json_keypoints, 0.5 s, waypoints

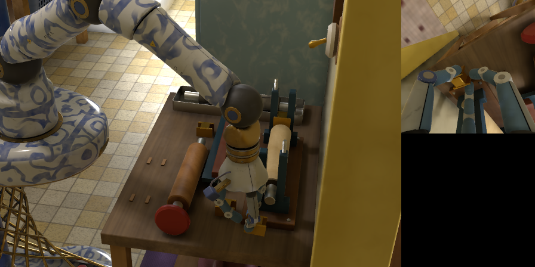R 604 -190 60, 5 0 -100, -51 86 -3, 22, tips 0 -22 147, 10 5 142, -19 14 147. Base. Camera 726 -1081 840, -19 82 -55, 97 22 0
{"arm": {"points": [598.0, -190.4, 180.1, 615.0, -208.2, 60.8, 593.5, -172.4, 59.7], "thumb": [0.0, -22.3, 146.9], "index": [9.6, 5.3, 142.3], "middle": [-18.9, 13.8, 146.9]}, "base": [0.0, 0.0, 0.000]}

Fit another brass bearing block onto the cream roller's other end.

{"arm": {"points": [593.7, -145.4, 340.9, 618.6, -156.6, 223.3, 604.7, -134.0, 221.2], "thumb": [0.0, -13.0, 142.7], "index": [9.9, 5.5, 141.7], "middle": [-11.9, 0.8, 141.9]}}
